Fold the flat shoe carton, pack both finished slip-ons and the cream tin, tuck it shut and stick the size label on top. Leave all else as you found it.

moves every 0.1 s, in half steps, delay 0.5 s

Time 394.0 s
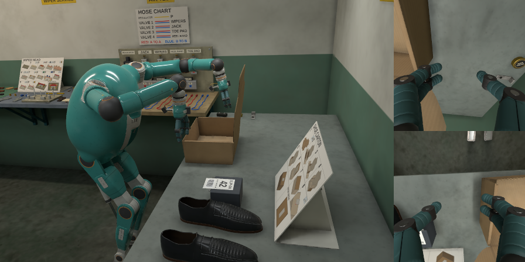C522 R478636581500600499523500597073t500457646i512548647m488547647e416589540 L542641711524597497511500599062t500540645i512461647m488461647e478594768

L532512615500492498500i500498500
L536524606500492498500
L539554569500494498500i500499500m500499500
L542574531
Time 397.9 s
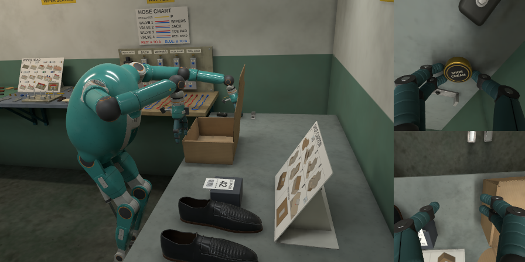C522 R477636580500600500523500597072t500455646i512544647m488544647e416589540 L563677766528596500495502600045t500530646i512465647m488471647e473609773

L497458505m500513496
L491420502t500484495i500513497m500514496
L483398502i500513497
L476394505
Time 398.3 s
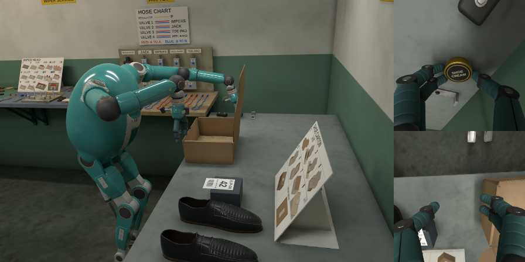C522 R477636580500600500523500597072t500455646i512544647m488544647e416589540 L563677766528596500495501600043t500529646i512466646m488472647e473609773

L472404506
L476428505
L485452504
L494478501e495482505
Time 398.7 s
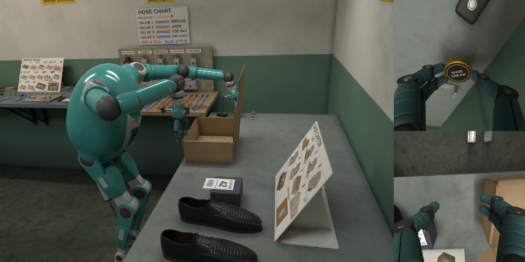C522 R477636581500600500523500597072t500455646i512544647m488544647e416589540 L562668767528596501495500600040t500527645i512468646m488473646e472604776

L498494500
hold
hold
L490498481500494502500
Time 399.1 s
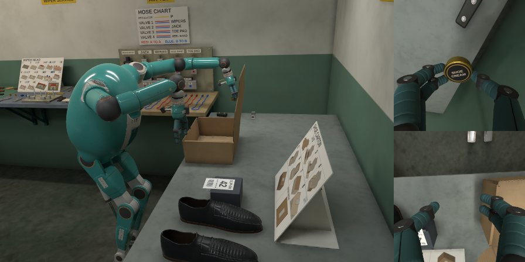C522 R477636581500600500523500597072t500455646i512544647m488544647e416589540 L556647768528596501495500600040t500527645i512468646m488473646e466593784

L480494456499486504500
L468490430499478506500
L458488411498472508500
L452488402498470510500
